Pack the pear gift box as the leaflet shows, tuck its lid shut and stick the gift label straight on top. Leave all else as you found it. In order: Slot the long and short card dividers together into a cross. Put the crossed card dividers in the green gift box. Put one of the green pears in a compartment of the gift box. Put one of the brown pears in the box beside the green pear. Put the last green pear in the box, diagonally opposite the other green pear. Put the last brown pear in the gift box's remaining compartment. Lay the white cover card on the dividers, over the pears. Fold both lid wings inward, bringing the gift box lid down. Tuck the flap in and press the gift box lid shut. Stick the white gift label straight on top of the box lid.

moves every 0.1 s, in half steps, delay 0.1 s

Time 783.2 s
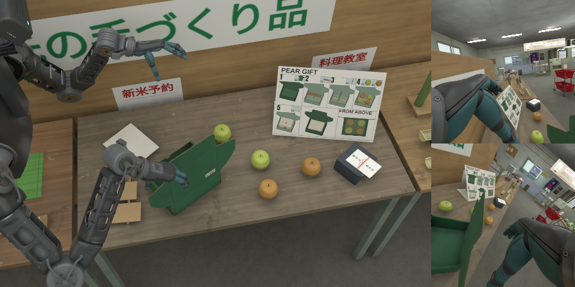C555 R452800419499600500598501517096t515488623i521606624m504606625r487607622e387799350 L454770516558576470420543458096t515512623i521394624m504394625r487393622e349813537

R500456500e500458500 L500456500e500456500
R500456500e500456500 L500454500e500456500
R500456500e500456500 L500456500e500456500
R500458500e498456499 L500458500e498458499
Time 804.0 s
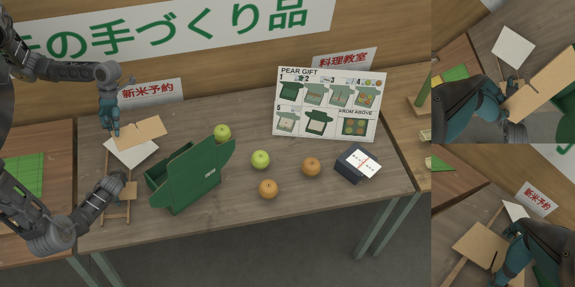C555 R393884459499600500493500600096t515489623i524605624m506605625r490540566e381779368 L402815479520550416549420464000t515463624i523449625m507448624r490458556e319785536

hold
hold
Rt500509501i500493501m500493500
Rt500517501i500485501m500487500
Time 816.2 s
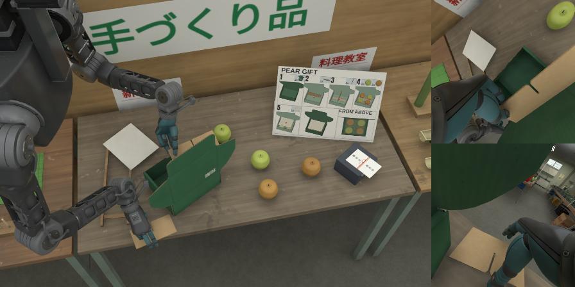C555 R426884415511599507535503406096t515490623i524604625m506604625r490541566e368787373 L452829468520558421552426458000t515463624i524450625m506448624r490457555e376787536

R495444496502500501500t500509501i500494500m500494500e489490463
R500424485513494505500t500516501i500488500m500488500e483478433
R508418475526488510500t500515501i500488500m500488500e486466411
R517412464536480517500t500512500i500489500m500488500e493448387
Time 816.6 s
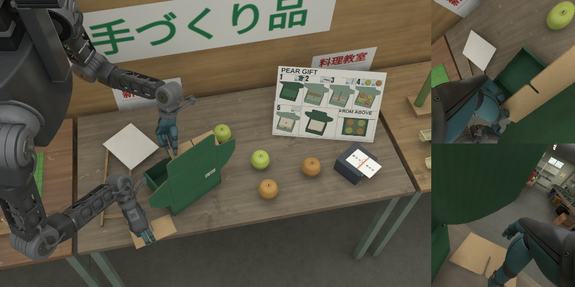C555 R426874415510599511536506407084t515498624i524597626m506598625r490541566e366785366 L452829468520558421552426458000t515463624i524450625m506448624r490457555e376787536

R522410461546476520500t500513500i500488500m500488500e502434380
R526410463549474522500t500513500i500488500m500488500e512422382
R525416465549474522500t500512500i500488500m500488500e521416392
R520436467547474523500t500509500i500488500m500488500
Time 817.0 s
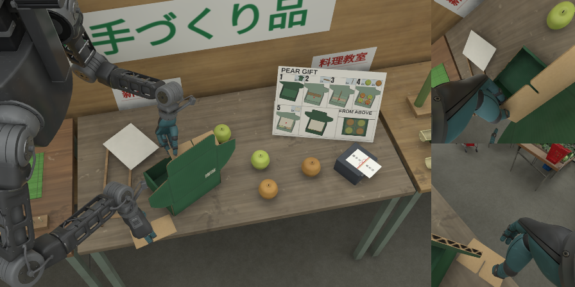C555 R430853407491590543547542423048t515517625i524580625m506581625r490541566e368768337 L452829468520558421552426458000t515463624i524450625m506448624r490457555e376787536

R517460468544476524500t500505500i500492500
R512490470539478526500t500503499i500498499m500498499r500500499
R509516471535480527500t500502500i500496500m500496500r500499500
R501548475529482529500t500501500i500499500m500499500
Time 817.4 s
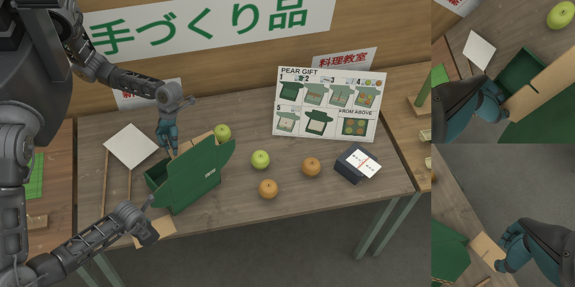C555 R432846402468570564548570448032t515524624i524571625m506572625r490541566e373758328 L452829468520558421552426458000t515463624i524450625m506448624r490457555e376787536

R495576479525482529500t501504499i500497500m500497500r500500499
R490602483521484530500t500501500i500499500m500499500r500501500 Lt503489497m499504498
R487616484516484530500t500505499i500497499m500497499r500501499
R484616485514484529500t500499500i500499500m500499500r500500501
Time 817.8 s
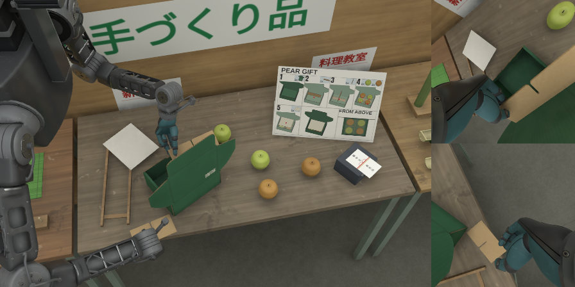C555 R430862398447549569537587466027t515526624i524568625m506569625r490540565e381768337 L452829468520558421552426458000t516463624i524450625m506449624r490457555e376787536

R488604487511486526500t500500501
R489574489506490517500t500501500m500499500
R493542491503494510500t501507498i500497499m500497499r500500497
R497518492t500499500i500501500m500500501r501500500
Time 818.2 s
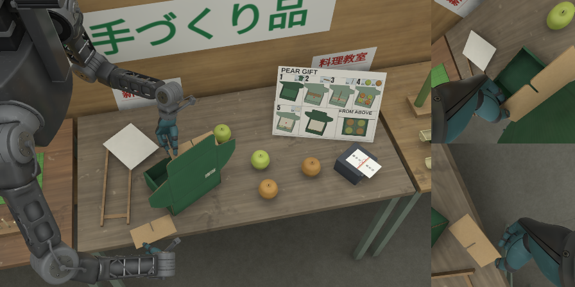C555 R427879396435534568525594477024t515527624i524567625m506567625r490540566e390776351 L452829468520558421552426458000t516463625i524450625m506449624r490457555e376787536

Rt500497501i500501501m500501501r500500501
Rt499496501i500502501
R499502497
hold
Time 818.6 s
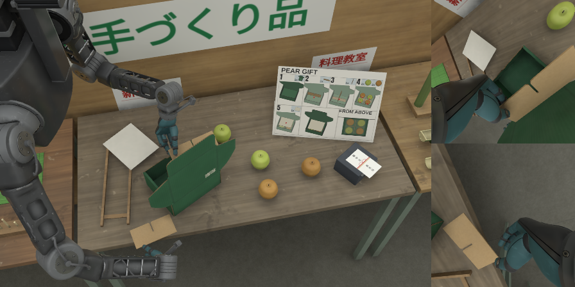C555 R427881395434533567524594477026t515526624i524567626m506567625r490540566e390777352 L452829468520558421552426458000t516463625i524450625m506449624r490457555e376787536

R497502501
R494516510
R486532520500502500500t500503500i500497500m500497500
R480534529t500504499i500497499m500498499r500500499 Lt501489496m500502499
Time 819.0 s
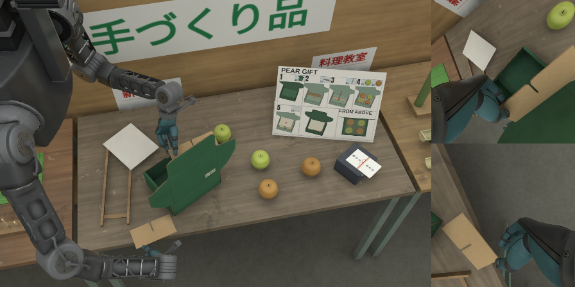C555 R426882396434534567524594476026t515526624i524567626m506567625r490540566e390777353 L452829467520558421552426458000t516463625i524450625m506449624r490457555e376787536

R476526529t500503500i500497500m500498500r501500500
R474514528t500503500i500498500m500498500r500500499
R472506528t500500501i500500501m500499500r500500501
R481500520t500502500i500498500m500498500r499500500
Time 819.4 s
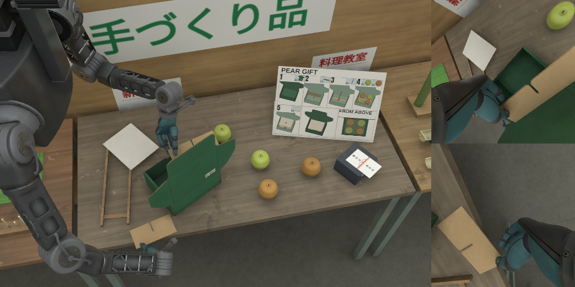C555 R421887402435533568524594476018t515530624i524564625m506564625r490540566e388780357 L452829468520558421552426458000t515463624i524450625m506448624r490457555e376787536

Rt500499500i500501500m500501500
Rm500501500
Rt500504500i500494500m500495500r501500500
Rt500504500i500494500m500495500
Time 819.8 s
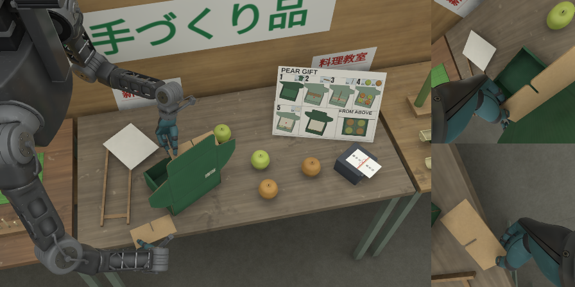C555 R419887404435534568524594476019t515530624i524564626m506564625r489540566e387780357 L452829468520558421552426458000t515463624i524450625m506448624r490457555e376787536

Rt500504500i500494500m500495500
Rt500504500i500494500m500495500
Ri500494500m500495500
Rt500504500i500493499m500495500
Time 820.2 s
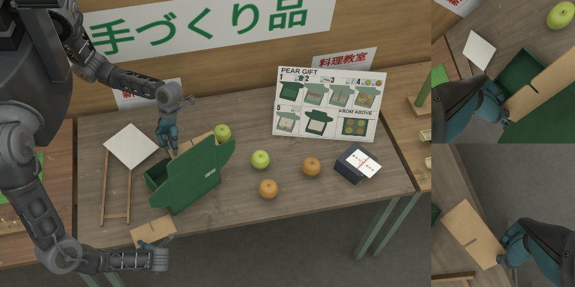C555 R419887404435534568524594476006t515535624i524556626m506557625r490540566e387780357 L452829468520558421552426458000t515463624i524450625m506448624r490457555e376787536

Rt500504500m500495500
Rt500501500i500497499m500498500
Rt500504499i499497499m500499499r500500499
Rt501509497i498495498m500497498r500500497
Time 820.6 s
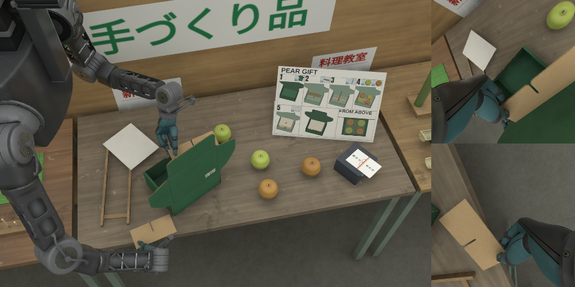C555 R419887404435534568524594476001t515537625i524553626m506553626r490540566e388780357 L452829467520558421552426458000t515463624i524450625m506448624r490457555e376787536

Rt501511496i498494498m500496497
Rt501507497i499495498m500498498r500500497
Rr500500497
hold
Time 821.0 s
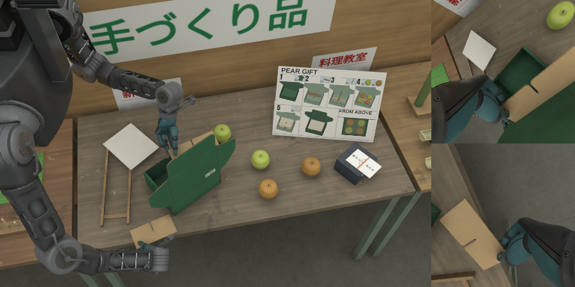C555 R419887404435534568524594476000t515538624i524553626m507553625r490540563e388780357 L452829468520558421552426458000t515463624i524450625m506448624r490457555e376787536

Rm499497499r500500497
R499498502t501509498i498494498r500500497
R503474499t501510497m499496499
R504446495m500496498r500501498
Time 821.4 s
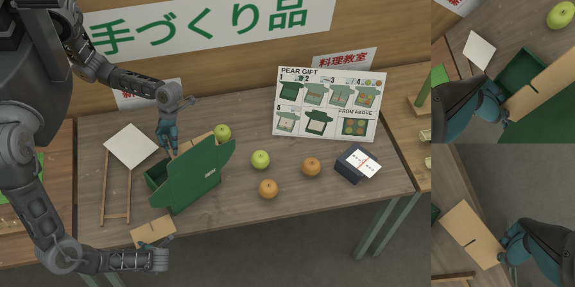C555 R419887404435534568524594476000t515538624i524552626m506553625r490541559e387779355 L452829468520558421552426458000t515463624i524450625m506448624r490457555e376787536

R506434491t501506498i499495498m500498499
R506438490m500498499r499501498
R504456495r499501499
R503476497i499497499
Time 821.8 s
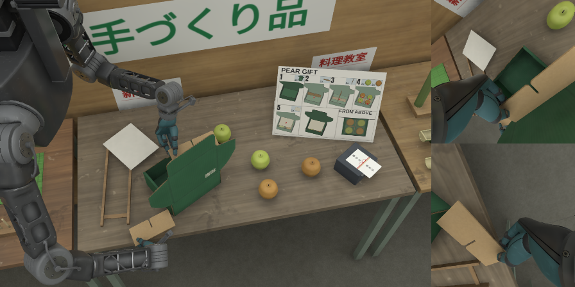C555 R421874402435534568524594476000t515538624i524551625m506553625r490542557e383774346 L452829468520558421552426458000t515463624i524450625m506448624r490457555e376787536

R503492499r500501500
Lt502490497i498506498m500504498
R500500500
hold
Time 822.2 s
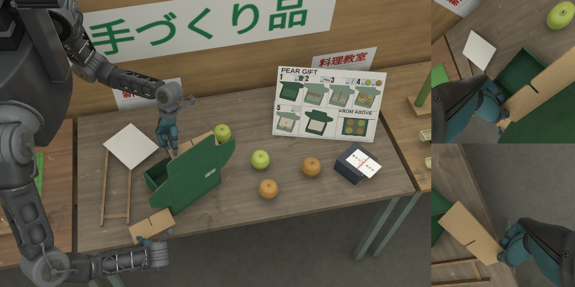C555 R421873402435534568524594476000t515538624i524552625m506553625r490543556e383774346 L452829468520558421552426458000t515463624i524450625m506449624r490457555e376787536

hold
hold
R484492507503512503500e486492486 L494504504489496496500
R468484515509524506500 L488508508477490493500
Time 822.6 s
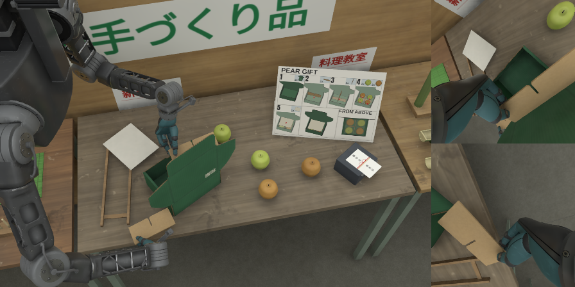C555 R421872403436533570523594476000t515538624i524552625m506553625r490543556e382773345 L452829468521556420552424461000t515463624i524450625m506449624r490457555e375787537

R442478522515540510500 L475514514462484487500
R430472530519548512500 L472516517451480483500
R429468532520546510500t501508497i499495498 L472518521448480479500
R439468530517534507500t501509497m500497499 L477518521449482478500
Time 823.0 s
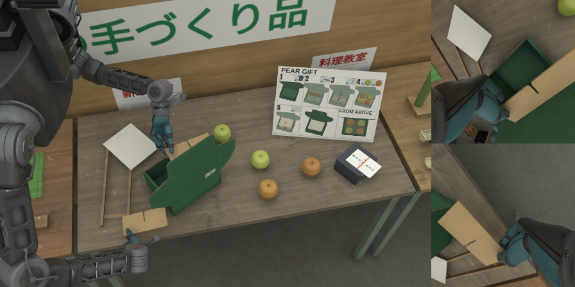C555 R410867408455522587511598481000t515538624i524552625m506553625r490543556e372771340 L448831470534531411547413488000t515463624i524450625m506449624r490457555e361785539

R454472523513516499500t501510497i499494498r500500499 L487514523453486471500
R465476518509500493500t501507498i499496499m500498499 L492512525460490465500
R475478514505486487500 L500510526467496459500
R479480509503478482500 L507508526470500456500
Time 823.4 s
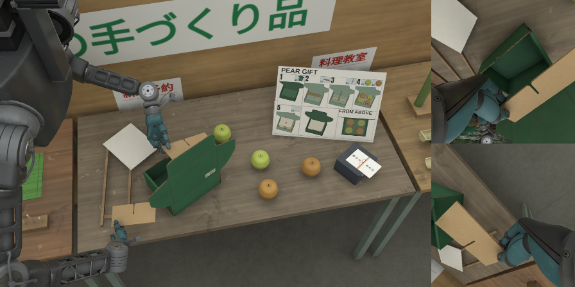C555 R400861413462515591513599489000t515538624i524551626m506553625r490543556e361765336 L446832475544489411524406523000t515463624i524450625m506449624r490457555e346780538

R484480509502472479500r500500501 L513504527474502451500
R486482509500468478500 L517502528478504448500e524512492
R491482507498464478500 L522500530481504445500e539516494
R493482506499460476500 L526500532482506443500e552518499
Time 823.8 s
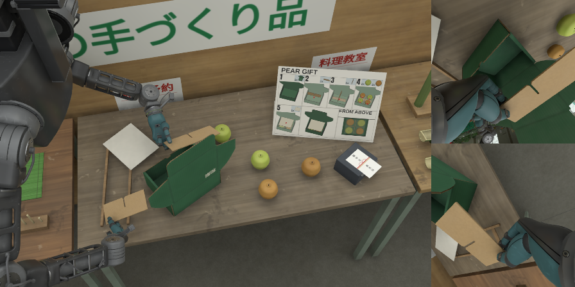C555 R397857415446522581530595494000t515538624i524551626m506553625r490543556e361763333 L449832482533460414490408539000t515463624i524450625m506449624r490457555e351783535

R494480504497458475500 L528498528484508442500e563518499
R491482505495456474500 L529498531489508442500e572518498
R493482506496456473500 L528496528493510441500m500502499
R493482506496454473500 L527498524496510440500
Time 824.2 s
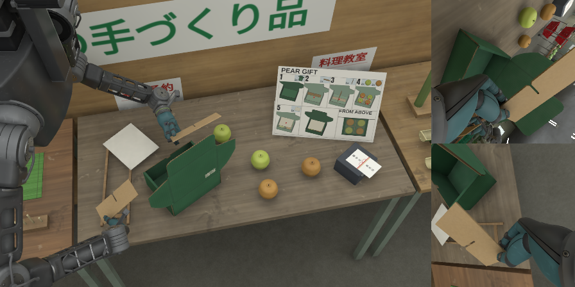C555 R394854415429536560547588503000t515538624i524551626m506553625r490543556e365762332 L454831488508444418458423548000t515463624i524450625m506449624r490457555e365786535

R494482504495452470500 L528498517501512442500
R496482505495450470500 L526498517505512444500
R494484504495450470500 L525498514511514446500
R494484504493450469500 L523500511512514447500
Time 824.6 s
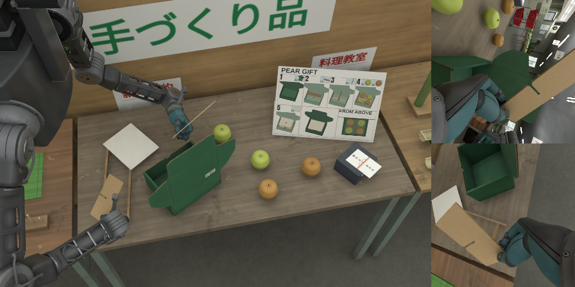C555 R393851414422554532561577520000t515538624i524551626m506553625r490543556e367761331 L458831492479449417435444551000t515463624i524450625m506449624r490457555e381787534

R493484506493450469500 L523500507517514446500
R495482507493450469500 L520500504519514447500
R495484507493450469500 L518500503522514449500
R498484506493452469500 L517498500524512449500
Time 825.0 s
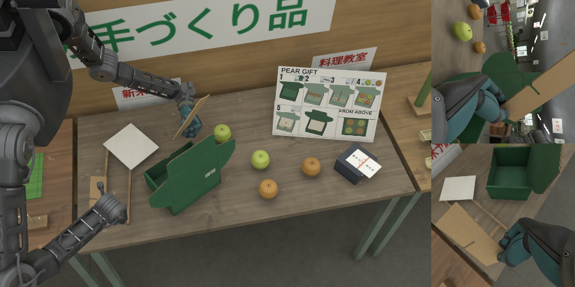C555 R392848414429570505566565537000t515538624i524551626m506553625r490543556e369761331 L461831493458469415424462552000t515463624i524450625m506448624r490457555e390786536

R497484507493454469500 L516498498528512451500
R497484507493454469500 L515500495530512452500
R499486508493456469500 L515500495531510450500
R503486510495460470500 L514500493533510451500
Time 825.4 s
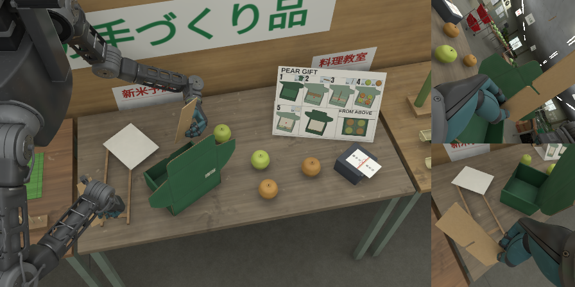C555 R393846415452585478563551558000t515538624i524551626m506553625r490543556e369762331 L464833492445508417417482553000t515463624i524450625m506448624r490457555e392785539

R504486510495462470500 L511502489534510451500
R508488512495464468500 L509502488536508452500
R512488513497466469500 L508502486536508452500
R513488516497470469500 L507502483538506453500
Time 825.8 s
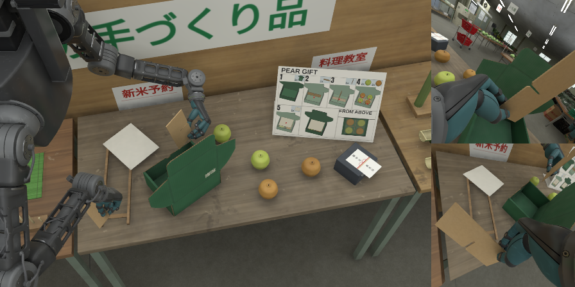C555 R395843417479592466556540573000t515538624i524551626m506553625r490543556e369762332 L466835490449547428417497556000t515463624i524450625m506448624r490457555e387785542

R521488517497474469500 L507502481538506453500
R526490521501478470500 L505502483538508453500
R535490525504484469500 L505504483539508451500
R547490529506492468500 L505506483539506451500
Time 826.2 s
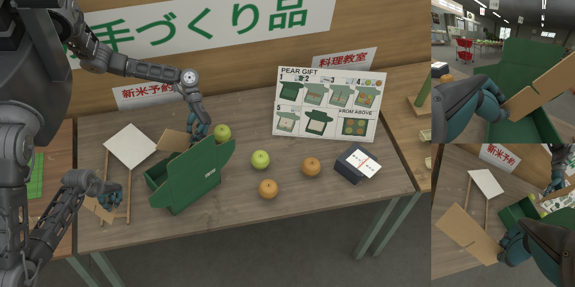C555 R402841421505593465551528581000t515538624i524551626m506553625r490543556e368764333 L468837487468579448421509561000t515463624i524450625m506448624r490457555e380784544

R562492540512504470500e505520519 L503506482538506453500
R579492546517514472500e508530529 L503506482538508453500
R595492555524524473500e507540542 L506508481539508451500
R599494559526530474500e503546553 L503510482538508453500
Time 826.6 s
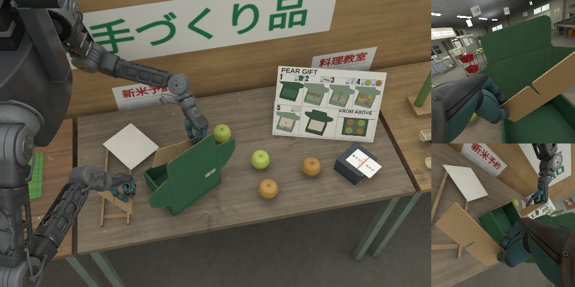C555 R418839431522594474562508578000t515538624i524551626m506553625r490543556e369770339 L470839484497596474429517569000t515463624i524450625m506448624r490457555e373784545

R597494560527530476500t502509497 L501510481537506456500
R586494554523526479500t502510497i499495498m500497499r500500499 L502508484533506461500
R560496534517520485500t502511497i499494498 L501506487522504472500
R531498519508512490500 L500504494513502484500
